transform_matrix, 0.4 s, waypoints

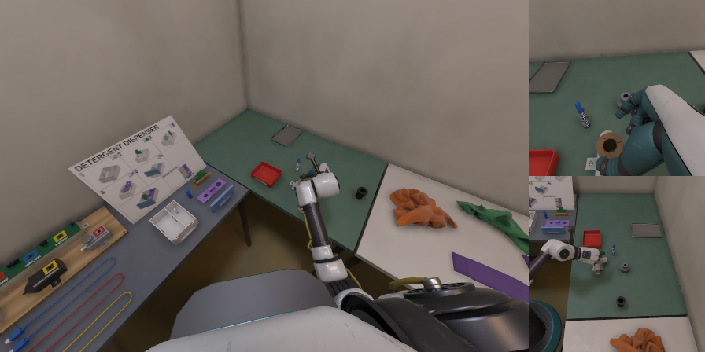R 536 -294 135, 58 30 -76, 47 -88 0, 40, tips 15 9 125, 15 84 125, 6 43 75, -10 40 66, -22 39 59. Base. Camera 69 -17 719, 63 -11 -77, -17 -98 0
matrix: 0.667 0.467 0.580 0.536 0.356 -0.884 0.303 -0.294 0.654 0.005 -0.756 0.135; gripper: 0.040; thumb: 0.015 0.009 0.125; index: 0.015 0.084 0.125; middle: 0.006 0.043 0.075; ring: -0.010 0.040 0.066; little: -0.022 0.039 0.059
base: 0.000 0.000 0.000

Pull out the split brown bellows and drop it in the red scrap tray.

matrix: 0.666 0.452 0.593 0.533 0.338 -0.892 0.300 -0.294 0.665 0.001 -0.747 0.134; gripper: 0.039; middle: 0.006 0.044 0.074; ring: -0.011 0.040 0.066; little: -0.021 0.039 0.060
